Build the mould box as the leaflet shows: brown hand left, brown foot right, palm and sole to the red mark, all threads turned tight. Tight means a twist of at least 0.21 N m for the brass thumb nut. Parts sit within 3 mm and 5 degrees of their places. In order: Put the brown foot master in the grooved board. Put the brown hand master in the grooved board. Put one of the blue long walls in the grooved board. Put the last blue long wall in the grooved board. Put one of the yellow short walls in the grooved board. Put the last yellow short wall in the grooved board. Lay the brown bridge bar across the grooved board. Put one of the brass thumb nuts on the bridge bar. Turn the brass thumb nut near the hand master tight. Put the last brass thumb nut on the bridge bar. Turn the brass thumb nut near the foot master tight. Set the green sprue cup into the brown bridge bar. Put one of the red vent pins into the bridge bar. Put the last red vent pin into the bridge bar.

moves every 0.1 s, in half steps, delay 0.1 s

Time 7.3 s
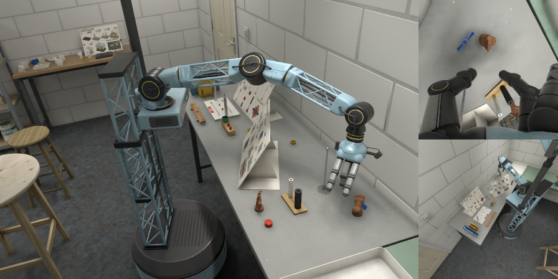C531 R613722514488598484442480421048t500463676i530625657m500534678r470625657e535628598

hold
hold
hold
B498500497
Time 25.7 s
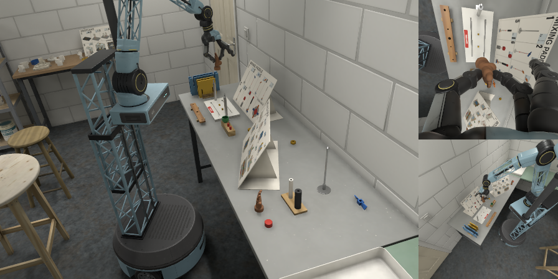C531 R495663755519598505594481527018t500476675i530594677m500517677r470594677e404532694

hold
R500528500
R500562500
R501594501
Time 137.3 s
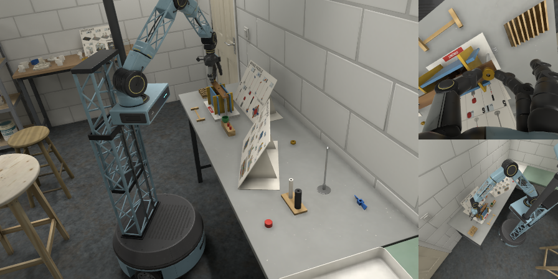C531 R485711797501600500536500593023t500476675i530595676m500522678r470597675e446564720

R500500497500596500500
R500500497497596500500
R500500497497598500500
R501502496500600500500
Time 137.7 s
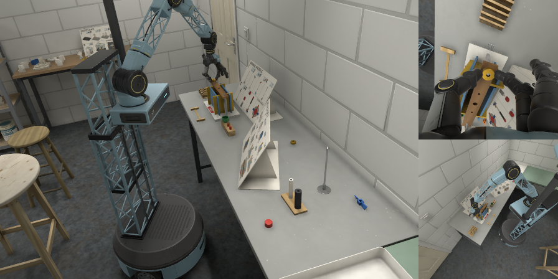C531 R485711797501600500590499544023t500476675i530595676m500522678r470594676e438563726

R501500496500600500500
R501500496499600501500
R500502497499602501500
R500502497499602499500
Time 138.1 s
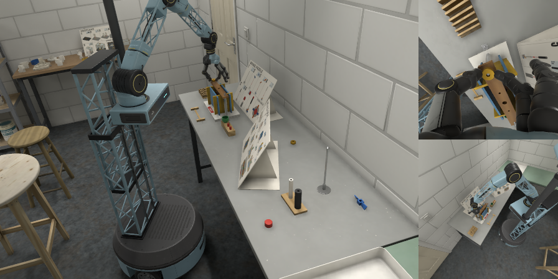C531 R485711797500600499595500469023t500475676i530595676m500522678r470594676e430564733

R500502497499600499500
R500502497499598501500
R500502497499596501500
R500502497500596500500
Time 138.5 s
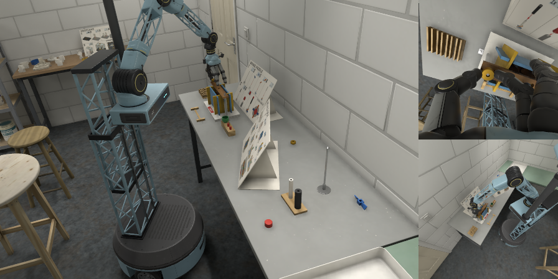C531 R485711797499600499547500412023t500475676i530595676m500522678r470594676e422565739

R500502497500594500500t500509497m500487496
R500502497499582501500t500503499m500495499
R499502499497564500500t500499500m500501500
R500502500499536499500
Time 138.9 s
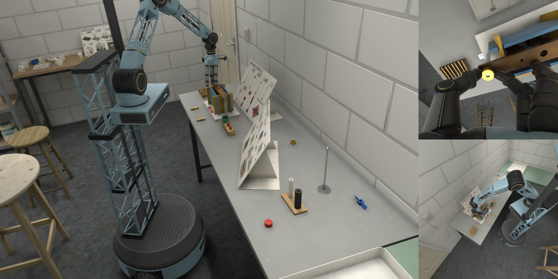C531 R485711797498600500479500402024t500474676i530595676m500522678r470594676e415568744

Rt500499500
R499500499500500500500t500499500m500501500
R499500499t500497500m500502500
Rt500495500i500508496m500506500r500509496
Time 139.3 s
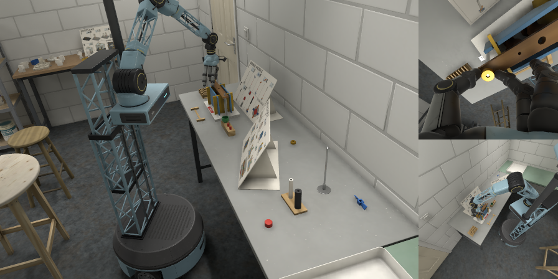C531 R485711797499600500464499407028t500473676i530595676m500524678r470594676e413568745

Rt500494500i500519490m500505500r500516491
Rt500497500i500520488r500517491
R500498500500474500500i500518488r500516490
R500496500500436500500t500501500i500512490r500513491
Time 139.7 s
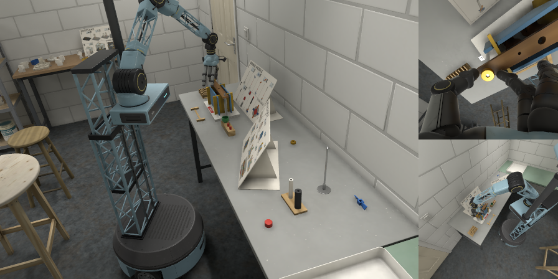C531 R485712797499600500464499407038t500468676i530611668m500529678r470608669e413568745

R501496499500410500500i500509493r500511491
R500496500501402499500r500508493e529486475
R499496499501404501500
R499496499500404500500
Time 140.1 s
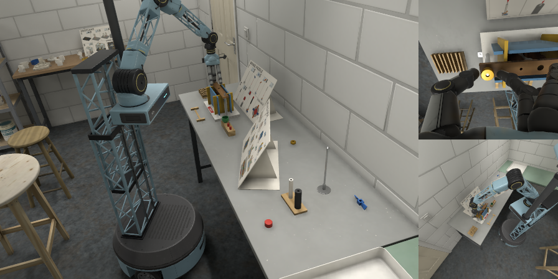C531 R485711797500600499524499403038t500468676i530624657m500529678r470622659e419566741

R501498499500404500500r500501499
R499498499501402501500
R500500500501400501500
R500500500500400500500
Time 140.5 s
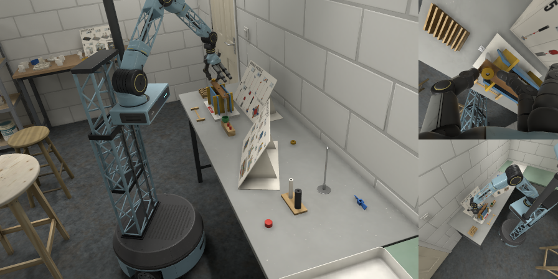C531 R485711797500600499583499445037t500468676i530624657m500529678r470624657e426564735

R499498499501400499500
R499498499501400501500
R500498497501400501500
R501500499500402500500
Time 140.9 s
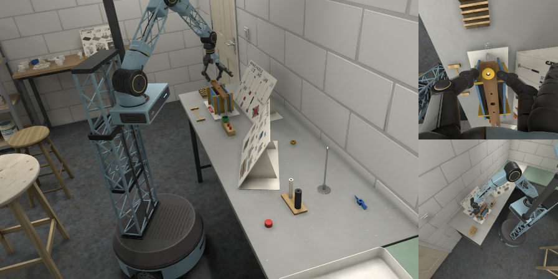C531 R485711797501600499598499519037t500468676i530624657m500529678r470624657e435563729

R500498500500402500500
R499498499500404500500
R501500499501404501500
R500500500501404501500
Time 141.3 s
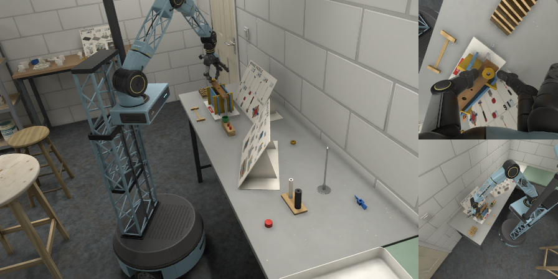C531 R485711797501600499559500581037t500468676i530624657m500529678r470624657e443563722

R500500500500404500500
R499500499500404500500
R499500499501404501500
R500498497501406501500
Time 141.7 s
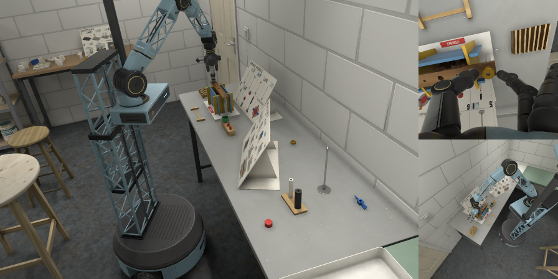C531 R485711797501600500488500599037t500468676i530624657m500529678r470624657e452565716

R501498499501406499500
R500500500501404499500
R500500500500404500500
R501500499500408500500
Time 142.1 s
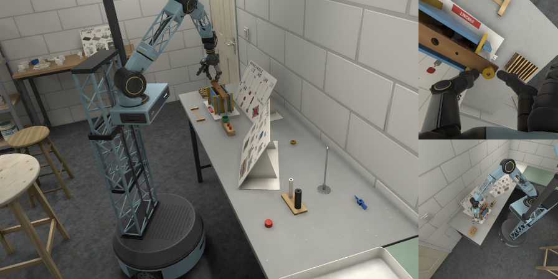C531 R485710797500600501424500565037t500468676i530624657m500529678r470624657e460568710

R500500497500408500500
R500500500500408500500
R500504500500412500500t500502500m500498500
R500504500501424501500t500505500m500495500
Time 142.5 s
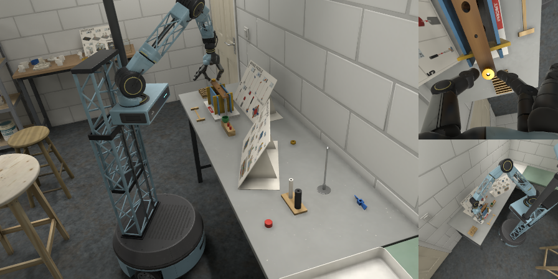C531 R485711797500600500400500500037t500468676i530624657m500529678r470624657e469574704

R500502500501442501500t500505500
R500500500500470500500t500505500m500495500
Rt500505500m500495500
Rt500505500m500501500
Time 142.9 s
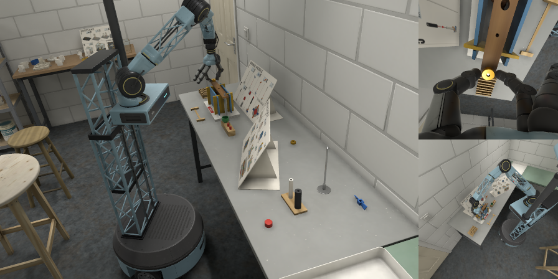C531 R485711797499600500410499457028t500473676i530624657m500525678r470624657e474578701

Rt500503499m500496499r500499501
R499500499500510500500t500506497i500497503m500489496r500497503
R497500500500544500500t500510496i500493506m500482493r500494505
R499500499500576500500t500511496i500491508m500482494r500492506
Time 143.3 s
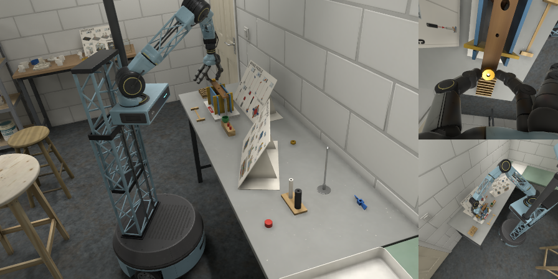C531 R485711797499600500408499460026t500475676i530624658m500524678r470623658e474578701

R500500500500590500500i500492506r500492506
R500498500500592500500i500491506r500492506
R500500500500592500500i500494504r500492505
R500500500500592500500i500498501r500492505
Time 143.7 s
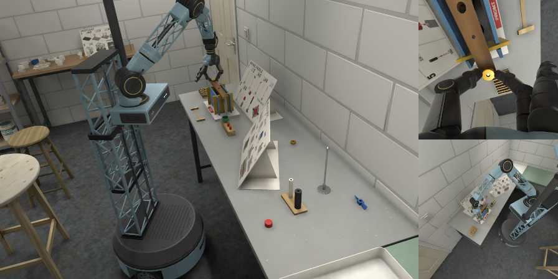C531 R485711797499600501402499522024t500475675i530610669m500523677r470614665e466572706

R500500500500594500500r500492505
R500500500499596501500r500493504
R501500499499596501500r500493504
R503500500499596499500i500505497r500493504
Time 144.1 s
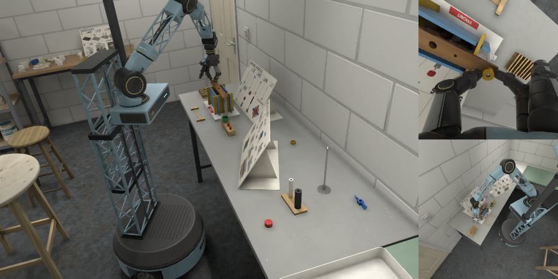C531 R484711797500600501441499581024t500475675i530603673m500523678r470605671e458568712

R501500499499596499500
R501500499500596500500r500494503
R501500499500596500500
R501500499499596501500
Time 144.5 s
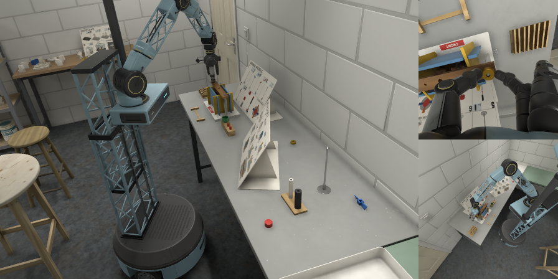C531 R484711797501600501511499599024t500475675i530607671m500523678r470598675e449565718

R501500499499596501500
R503500497499596499500
R500500497499596499500
R500500497500596500500
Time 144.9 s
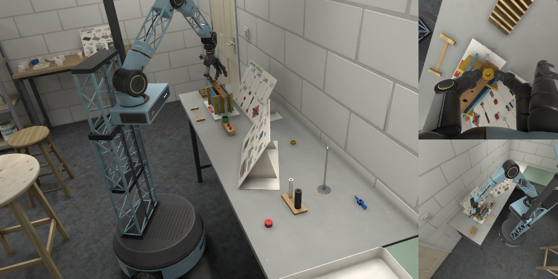C531 R485711797501600500575499566024t500475675i530608671m500522678r470595676e441563724

R500500497499598501500
R500500497499600501500
R501502499499602499500
R500502497499602499500
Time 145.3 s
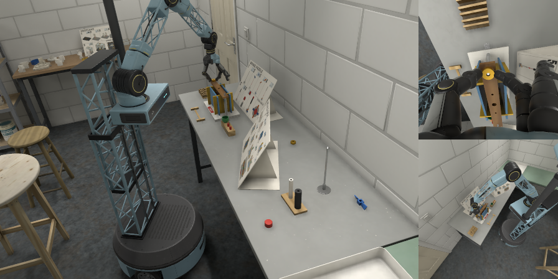C531 R485711797500600499600500496024t500475675i530608671m500522678r470595676e433563730

R500500497500600500500
R501502499500600500500
R500502497500600500500
R500502497499598501500
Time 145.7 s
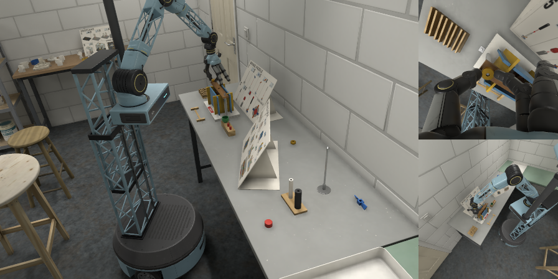C531 R485711797500600499568500427024t500475675i530608671m500521677r470595676e425564736

R501502499499596501500e460514534
R501502499499596499500
R499502499499586499500t500506498m500492497
R501502499500572500500t500499500m500499500
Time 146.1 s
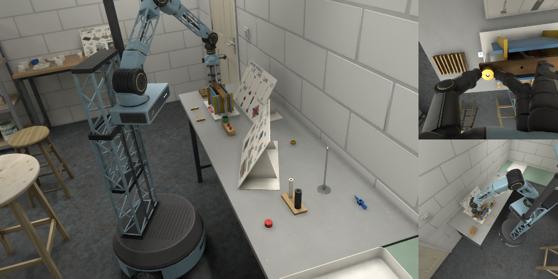C531 R485711797499600500500500400024t500474675i530608671m500521677r470595676e416567743

R501502499500548500500m500501500
R500500500500520500500t500499500
Rm500501500
Rt500499500m500501500
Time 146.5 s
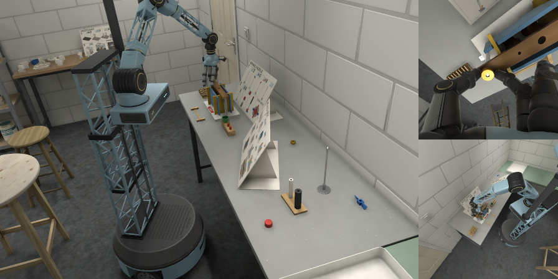C531 R485711797499600500463500407027t500473676i530608671m500523678r470595676e413568746

Rt500495500i500501499m500505500r500502499
R499500499500498500500t500494500i500508494m500506500r500514493
R500500497500466500500t500496500i500511492r500520489
R501498499500428500500t500499500i500511492
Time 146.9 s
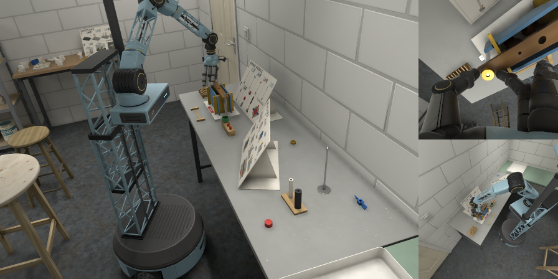C531 R485712797499600500467500406036t500468676i530609670m500528678r470603672e413568746

R500494500500408500500i500506495r500515489
R499494501500402500500i500509492r500511491
R497496500500402500500i500507494
R500498500501404499500i500507494r500505496
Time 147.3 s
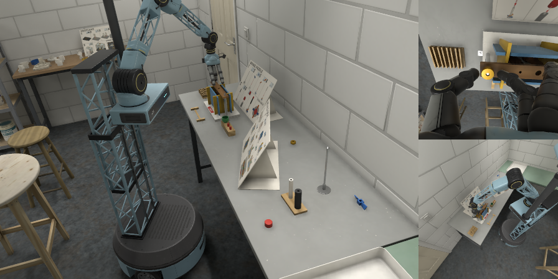C531 R485711797499600499536499407038t500468676i530620661m500530678r470621660e419566741

R501498499501404499500
R500498497500402500500
R499500499501400501500
R500500500501400501500
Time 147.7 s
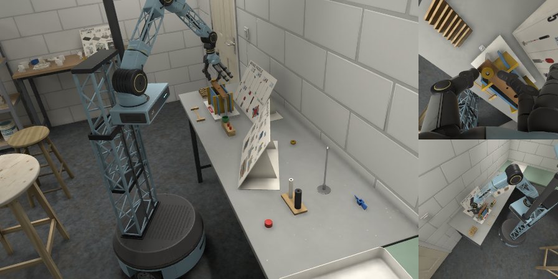C531 R485711797501600499590499457038t500468676i530624657m500530678r470625657e426564735

R500498500500400500500
R499498499500400500500
R499498499500400500500
R501498499500402500500
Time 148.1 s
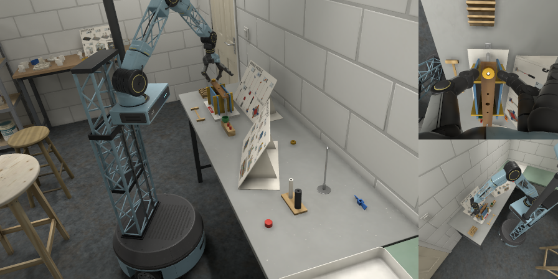C531 R485711797501600499595499532038t500468676i530624657m500530678r470625657e435563728

R500500500501404501500
R499500499501404501500
R500500497500404500500
R500498497500404500500
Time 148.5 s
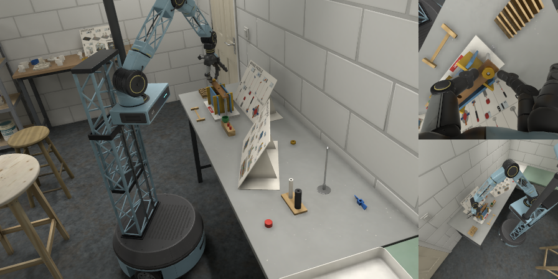C531 R485711797501600500547499588038t500468676i530624657m500530678r470625657e443563722

R500500500500404500500
R501500499501404501500
R499500499501404501500
R499498499500406500500
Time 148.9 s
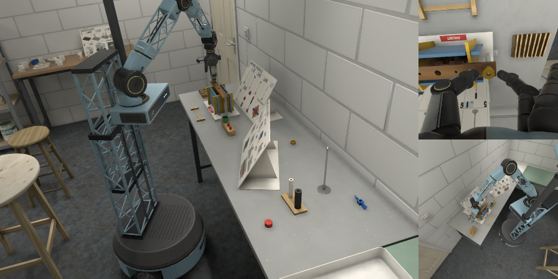C531 R485711797501600501475499597038t500468676i530625657m500530678r470625657e452565716

R500500500500404500500
R500500500500404500500
R501500499500406500500
R501500499503408500500
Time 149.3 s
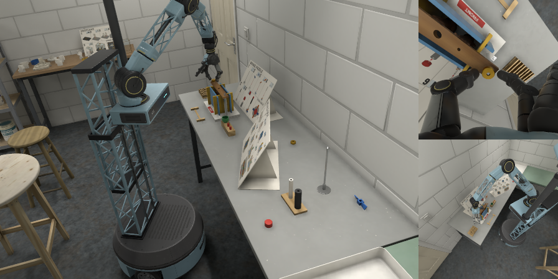C531 R485710797500600501417500555038t500468676i530625657m500530678r470625657e461569709

R500500500503408500500e533520476
R501502499500408500500
R499502499500414500500t500503500m500498500
R500502500500428500500t500506500m500494500
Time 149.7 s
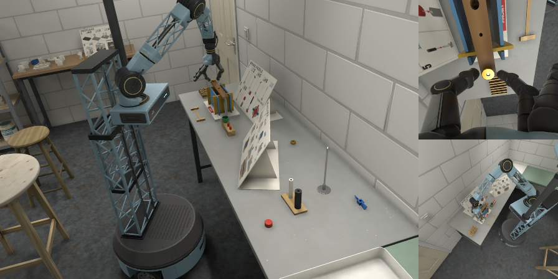C531 R485711797499600501401499488038t500468676i530625657m500530678r470625657e469574704

R501502499500448500500m500491500
R499502501500474500500t500505500m500495500
Rt500505500m500495500
Rt500501499m500497499
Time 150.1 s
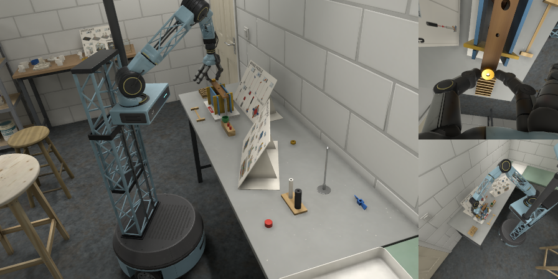C531 R485711797499600500410499457027t500473676i530625657m500524678r470625657e473577702

Rt500505498i500496503m500491497r500497503
R500500500500516500500t500509496i500493506m500484494r500493506
R500500500500552500500t500511497i500493506m500483494r500493506
R500500500500580500500i500492506m500483494r500492506
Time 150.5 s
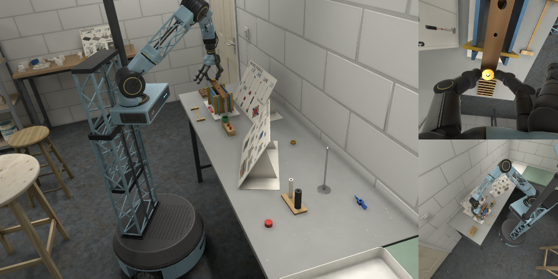C531 R485711797499600500406499466025t500475675i530620661m500523678r470621661e473577702

R500498500500592500500t500510497i500492506r500492506
R500500500500594500500i500492506r500492506
R500500500500592500500i500492505r500492505
R500500500500592500500i500492505r500492505
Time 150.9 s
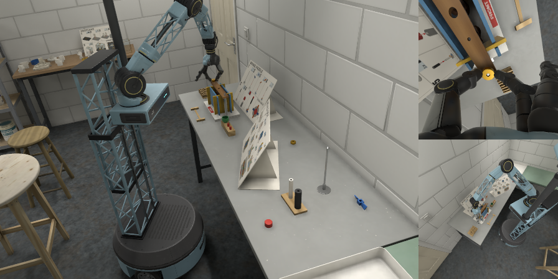C531 R485711797500600501406499534024t500475675i530611668m500522678r470611668e465571707

R501500499500594500500i500492505r500493504
R501500499499594501500i500492504r500492504
R501500499499596501500
R501500499500596500500i500496502r500494503
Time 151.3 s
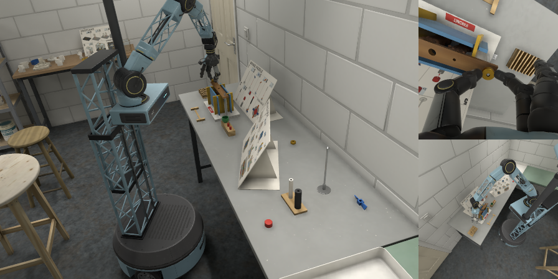C531 R485711797500600501452499588024t500475675i530600674m500523678r470602673e457567712

R501500499499596499500i500495502r500494503
R501500499497596500500
R501500499499596501500
R503500497500596500500
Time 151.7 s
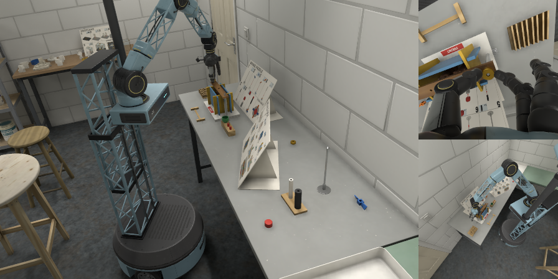C531 R485711797501600500524500597024t500475675i530595676m500523678r470595676e448564719

R501502496500596500500
R500502497500596500500
R500500497497596500500
R500500497497598500500
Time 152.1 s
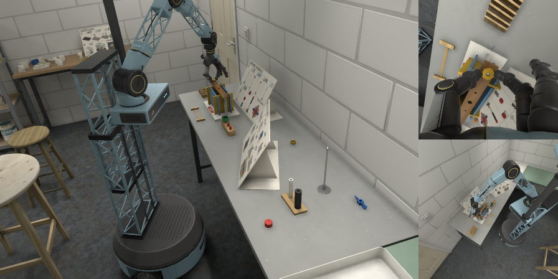C531 R485711797501600500583499556024t500475675i530595676m500522678r470595676e440563725

R500502497500600500500
R500502497500600500500
R500502497499600499500
R500502500497602500500
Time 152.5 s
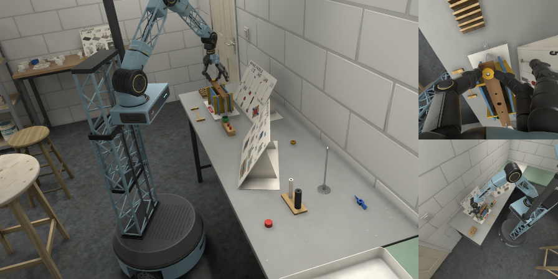C531 R485711797500600499598500483023t500475675i530595676m500522677r470595676e432563731

R500502497500602500500
R500502497500600500500
R500502497500598500500
R500502500497596500500
